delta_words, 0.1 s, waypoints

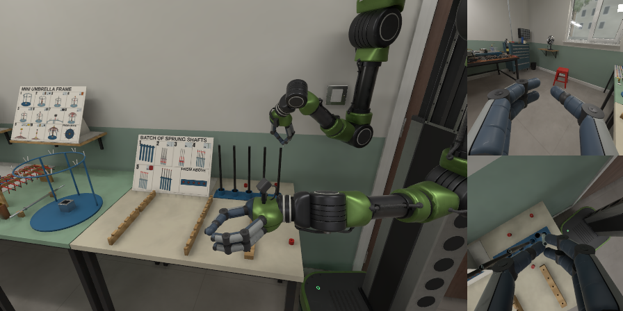R 203 329 912, 21 93 31, 82 1 -58, 0, tips 0 -8 145, 12 8 147, -12 4 145. L -40 319 348, -87 8 -48, -48 3 88, 16, tips 0 17 146, 12 -16 147, -12 -16 146. Base. Camera 1364, -1 40 92, 100 2 0

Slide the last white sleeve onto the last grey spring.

R left 2 away 2t500504498i500494497m500499500 L right 0 cw 1 open 1t500500500i500500500m500502500 B500500501
